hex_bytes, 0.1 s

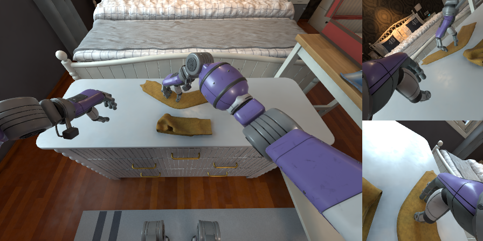R -39 465 441, 0 100 0, -87 0 49, 35, tips 15 22 125, 21 72 125, 4 72 125, -12 72 122. L -253 394 299, 9 97 24, -32 26 -91, 31, tips 15 -24 124, 21 -70 125, 4 -70 125, -12 -71 122. Base. Head 0 56. Camera 652, 0 83 56, 100 0 0

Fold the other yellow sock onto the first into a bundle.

801800805800800800A1D800800800800800800800800800800800800800800800800800800AB7800800800800800800800800800800800800800800800800800
